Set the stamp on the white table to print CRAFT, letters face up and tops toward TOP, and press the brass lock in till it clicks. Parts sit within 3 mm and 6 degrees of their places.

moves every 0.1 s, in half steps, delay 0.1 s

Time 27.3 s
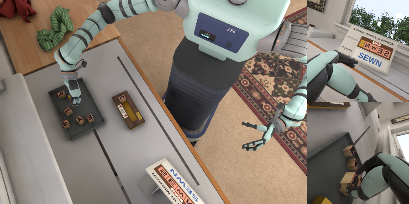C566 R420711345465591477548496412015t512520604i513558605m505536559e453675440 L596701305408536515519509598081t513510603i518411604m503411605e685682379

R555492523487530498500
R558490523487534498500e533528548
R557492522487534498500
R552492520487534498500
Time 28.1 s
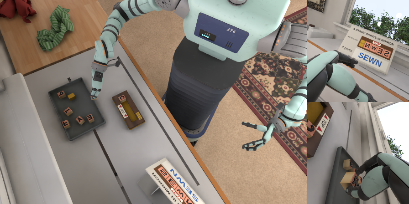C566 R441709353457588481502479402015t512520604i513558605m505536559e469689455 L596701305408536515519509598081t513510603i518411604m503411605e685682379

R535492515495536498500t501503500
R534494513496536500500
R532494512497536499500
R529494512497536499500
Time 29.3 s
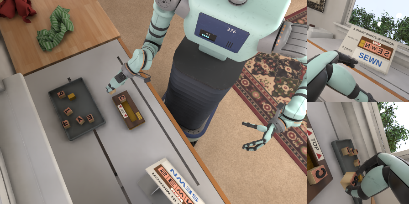C566 R460707358460590514428479434014t513521604i513558605m505536559e506714426 L596701305408536515519509598081t513510603i518411604m503411605e685682379

R546508459515528485500e545492406
R548508458515520485500e536486419
R540506465512510489500e525486441
R524502481508504494500e514492467
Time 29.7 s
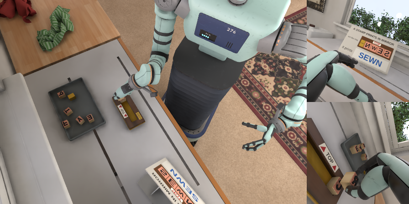C566 R470709350474592530415492449014t513521604i513558605m505536559e514712408 L596702305408536515519508598081t513510603i518411604m503411605e685682379

hold
hold
hold
hold
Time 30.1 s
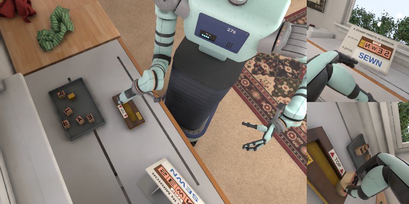C566 R473709348477591534413497450014t513521604i513558605m505536559e516711404 L596701305408536515519509598081t513510603i518411604m503411605e685682379

hold
hold
R497498504
hold
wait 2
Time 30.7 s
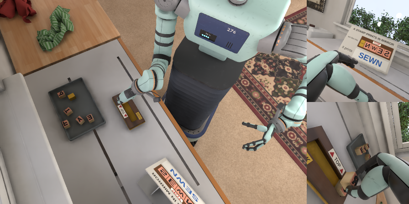C566 R473709348477591534414497450014t513521604i513558605m505536559e516711404 L596701305408536515519509598081t513510603i518411604m503411605e685682379

R501508502t500506499i500493498
R501520502501500502500t501512498i501487497m500500498e486504517
R499524503t502516496i502484495m500500497e479504520
R499522503i502485496e483504518
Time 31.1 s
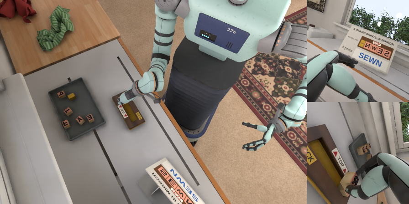C566 R473712348476591535414496450013t513521604i513557605m505536557e515712406 L596701305408536515519509598081t513510603i518411604m503411605e685682379

R499518503t501514496i502486496m500500497
R497516504t500512497i501488497
R499510503t500510498i501490498
R499506503t500508498i501493498m500501499
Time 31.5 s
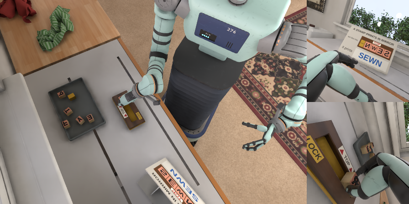C566 R473717348476591535414496450013t513521604i512557605m505536554e512712409 L596701305408536515519509598081t513510603i518411604m503411605e685682379

R497502504t501503499i501497499m500500501
R499500503t500499500i501500500m500500501
Rt500499500i500501500
R499498503t500498500i500502500
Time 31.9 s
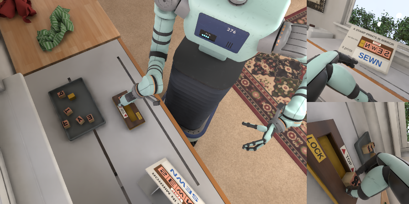C566 R473718348476591534414496450015t513520604i513558605m505537555e512713410 L596701305408536515519509598081t513510603i518411604m503411605e685682379

Rt500498500i500502500
Rt500497500i500503500
Rt500497500m500500502
Ri500502500m500500504
Ri500502500m500500505
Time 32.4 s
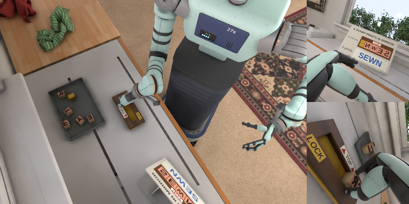C566 R473718348476591534414496450020t513516604i513561605m505537556e512713410 L596701305408536515519509598081t513510603i518411604m503411605e685682379

Rm500500505
hold
Rm500500502
hold
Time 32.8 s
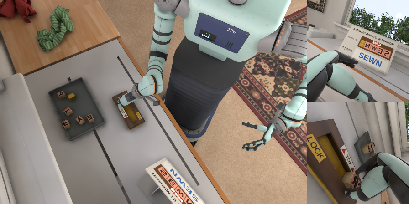C566 R473718348476591534414496450022t513516604i513563605m505536562e512713410 L596701305408536515519509598081t513510603i518411604m503411605e685682379

Rm500500501
hold
R499490503
R499480503
R501468502
R500464500
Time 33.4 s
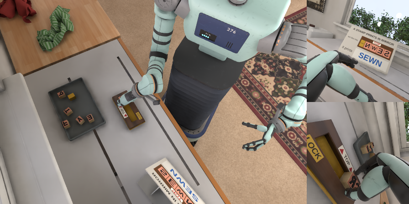C566 R473716348476591534414496450022t513516604i513563605m505536562e512712409 L596701305408536515519509598081t513510603i518411604m503411605e685682379

R493474499497508499500e498494479
R487486498495518498500e491492480
R482490496492526498500e490490473
R477490494491532496500e492488468
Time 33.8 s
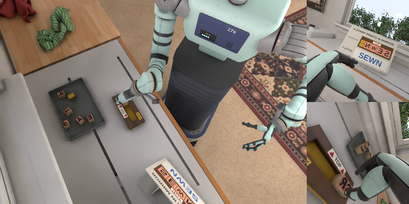C566 R472711348479592534410496456022t513516604i513563605m505536562e513711404 L596701305408536515519509598081t513510603i518411604m503411605e685682379

R474490494488534495500e491488466
R473492492487534498500e488488470
R473492492486534499500e487486471
R473492492486534499500e486486474
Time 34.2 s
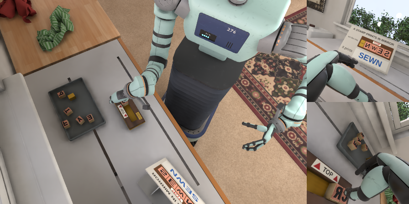C566 R467710346490595530402496480022t513516604i513563605m505536562e511708397 L596702305408536515519509598081t513510603i518411604m503411605e685682379

R471492493486534499500e484486475
R468492492485534501500e481486478
R468494492483534502500e480486479
R467494490483532502500e479486482
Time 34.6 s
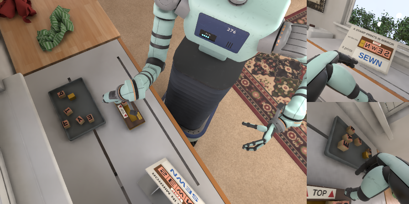C566 R461709343498598521400496507022t513516604i513563605m505536562e507705391 L596701305408536515519509598081t513510603i518411604m503411605e685682379

R467494490482532505500
R465494489482532505500
R462496489480530506500
R462496489480530509500
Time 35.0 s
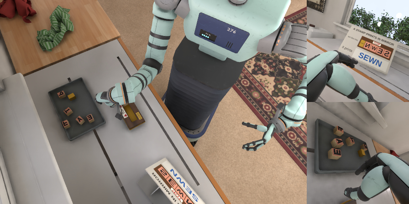C566 R453708340499600509405496532022t513516604i513563605m505536562e504702387 L596701305408536515519509598081t513510603i518411604m503411605e685682379

R458496486479530511500
R454498486478528514500
R450500484476524515500
R447502481475522516500
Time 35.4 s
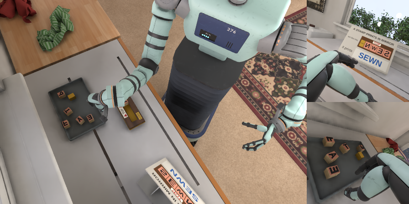C566 R444708336492599494415496553022t513516604i513563605m505536562e499699385 L596701305408536515519509598081t513510603i518411604m503411605e685682379

R441504479474516519500
R440506478473512521500
R448508483476506519500
R459508488483502514500
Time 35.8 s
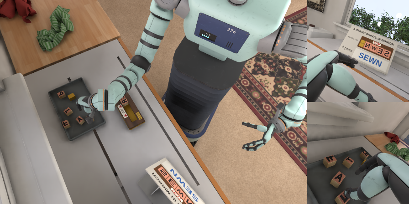C566 R431709330477595478424496565022t513516604i513563605m505536562e490697387 L596701305408536515519509598081t513510603i518411604m503411605e685682379

R478504493489500508500
hold
hold
hold
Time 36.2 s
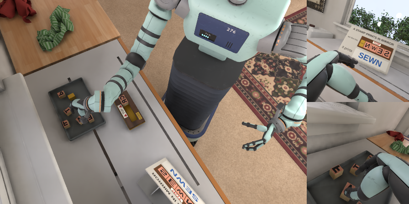C566 R425711328470591470425497566022t513516604i513563605m505536562e485697389 L596701305408536515519509598081t513510603i518411604m503411605e685682379

hold
hold
R501514502
R501528502500498500500
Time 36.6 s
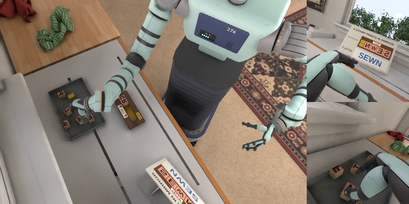C566 R425711328470591470425497566022t513516604i513563605m505536562e486697390 L596701305408536515519509598081t513510603i518411604m503411605e685682379

R499528503
R499524503
R501518502
R501512502t500503500i500498500
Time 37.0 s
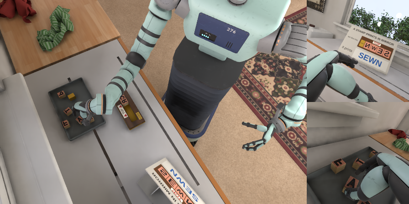C566 R425718328470591470424496565022t513516604i513563605m505536562e486698392 L596701305408536515519509598081t513510603i518411604m503411605e685682379

R499506503t500505500i500496500
R499502503i500496500
Rt500504500i500496500e492498502
Rm500500499
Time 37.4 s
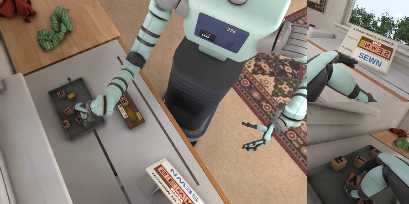C566 R425719328470591470424497565016t513520604i513560605m505536562e486698392 L596701305408536515519509598081t513510603i518411604m503411605e685682379

Rt500502500i500497500m500500498
Rt500503499i500497499m500500497
R501496502t500504499i500496499
R501486502m500500498
R501474502
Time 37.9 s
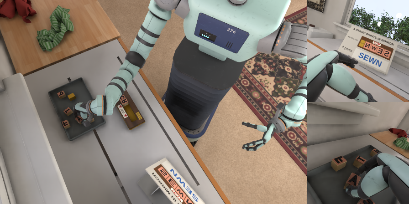C566 R425719328470591470424496565014t513521604i513558605m505537560e485698393 L596701305408536515519509598081t513510603i518411604m503411605e685682379

R499464503
R501458502
R506466503500492500500
R510482506500484500500
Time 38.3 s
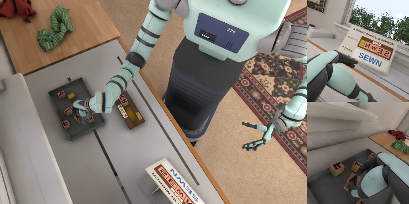C566 R425713328470591470424497565014t513521604i513558605m506537559e485697391 L596701305408536515519509598081t513510603i518411604m503411605e685682379

R514490509500474500500
R517490511500468500500e485514544
R522492511500466500500e484514550
R525492512500466500500e485512549
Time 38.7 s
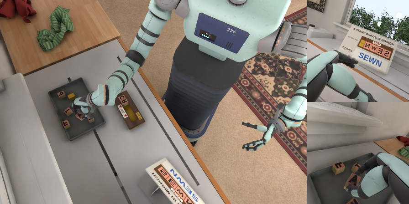C566 R429710329476591465414496550014t513521604i513558605m506537558e484700397 L596701305408536515519509598081t513510603i518411604m503411605e685682379

R525492512500464500500
R525492512500464500500
R526494511499466498500
R529494512499466498500
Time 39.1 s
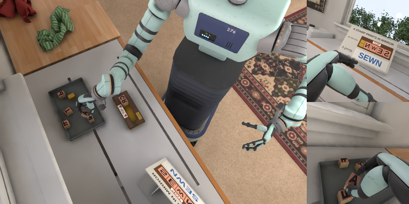C566 R434709331485591460403496526014t513521604i513558605m506537558e481702408 L596701305408536515519509598081t513510603i518411604m503411605e685682379

R530494513500464500500
R532494512500464500500e480496547
R534494513499466498500e480494547
R537494514499466498500
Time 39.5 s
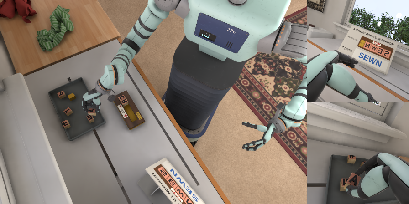C566 R441708333496591458400496499014t513521604i513558605m506537558e478703418 L596701305408536515519509598081t513510603i518411604m503411605e685682379

R541494517499464498500
R546494518501464497500
R555496518500466500500
R563498521500466500500
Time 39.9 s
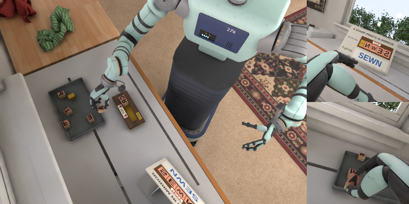C566 R451707336508591459404496473014t513521604i513558605m506537558e476702428 L596701305408536515519509598081t513510603i518411604m503411605e685682379

R578502526499470498500
R584504530499476498500e515504540
R575506526502484499500
R555510518
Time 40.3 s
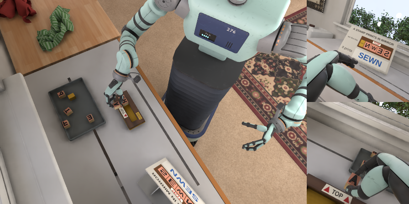C566 R468708341517591461412496453014t513521604i513558605m506537558e478702437 L596701305408536515519509598081t513510603i518411604m503411605e685682379

R528506510499498498500
R509500504
R501498502
hold
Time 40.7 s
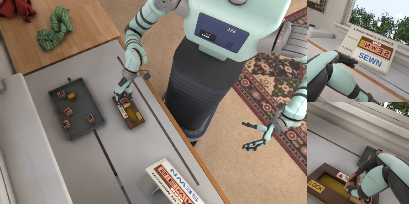C566 R475709344518591462414496450014t513521604i513558605m506537558e481704439 L596701305408536515519509598081t513510603i518411604m503411605e685682379

R499498503t500505499i501495499
R501508502500498500500t500510498i502490498m500500499
R504518503t500516496i502485496m500500498
R504522503t501516496i502484496m500500497
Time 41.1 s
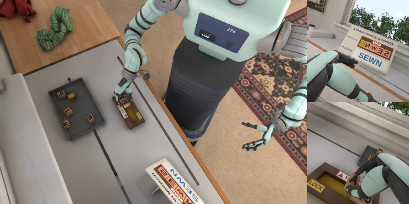C566 R475711344519591462414496449013t513521604i513558605m506537558e481704440 L596701305408536515519509598081t513510603i518411604m503411605e685682379

R501520502i502485496
R499518503500500500500t502514496i502486496m500500497
R499516503t501512497i501489497
R499510503t502509498i501491498m500501498
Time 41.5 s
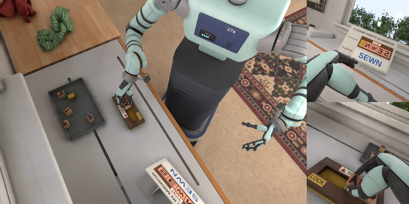C566 R476716344519591462414497449012t512522604i513557605m506537555e482704442 L596701305408536515519509598081t513510603i518411604m503411605e685682379

R499504503t501507499i501494499
R499502503t500502500i500498500m500500501
Rt499500500i500500499
Rt500499500i500501500
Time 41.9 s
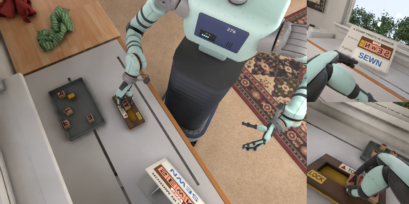C566 R475718344519591462414497449014t513521605i513558605m506537553e483704443 L596701305408536515519509598081t513510603i518411604m503411605e685682379

Rt500498500i501501500
Rt500497500i501502500
Rt500496500i500503500
Rt500496500
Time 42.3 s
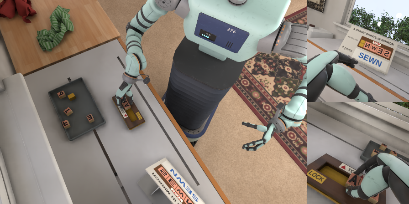C566 R475718344519591462414497449016t513519605i514560605m506537555e483704443 L596701305408536515519509598081t513510603i518411604m503411605e685682379

Rt500496499
Rt499497499
hold
Rt500500501m500500504
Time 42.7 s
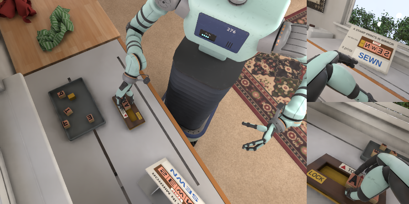C566 R475718344519591462414497449022t512515604i513562605m506537555e483704443 L596701305408536515519509598081t513510603i518411604m503411605e685682379

Rm500500505
Rm500500505
Rm500500503
Rm500500502
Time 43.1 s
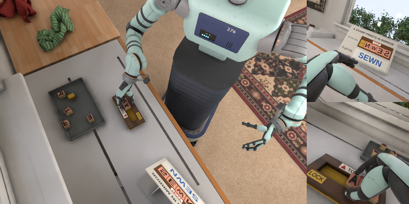C566 R475718344519591462414497449022t512515605i513562605m506537559e483704443 L596701305408536515519509598081t513510603i518411604m503411605e685682379

R501490502
R501480502
R501468502m500500501
R498464501501498502500i499501500
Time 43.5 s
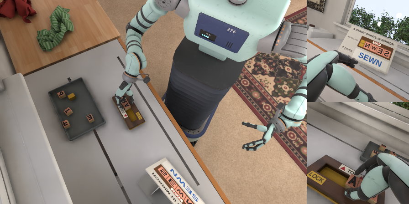C566 R475716344519591462414497449022t512515605i513562605m506537561e482704443 L596701305408536515519509598081t513510603i518411604m503411605e685682379

R490472499501492506500
R481482494503486510500
R469488489504480516500
R461488487502476521500e448462505
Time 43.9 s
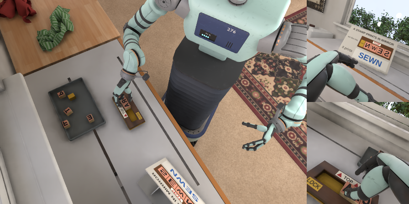C566 R473711343517592465417494444022t512515605i512563605m506537562e478702440 L596701305408536515519509598081t513510603i518411604m503411605e685682379

R457488487502472524500
R457490487502472524500
R457492487500472525500
R455492488499472523500
